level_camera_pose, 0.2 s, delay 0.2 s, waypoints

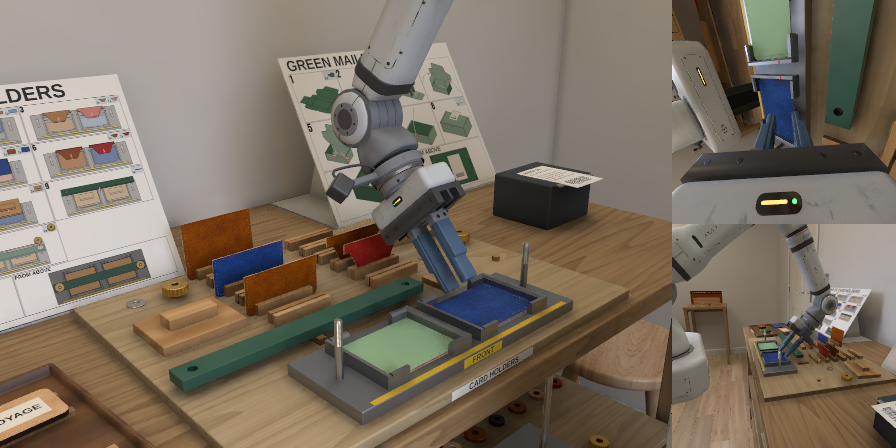R 132 314 711, 44 74 -51, -48 67 57, 22. Base. Camera 1191, -1 33 94, 100 2 0
R533578428544574449452567557022 B500500500

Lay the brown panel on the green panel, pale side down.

R532578429543574449452567557022
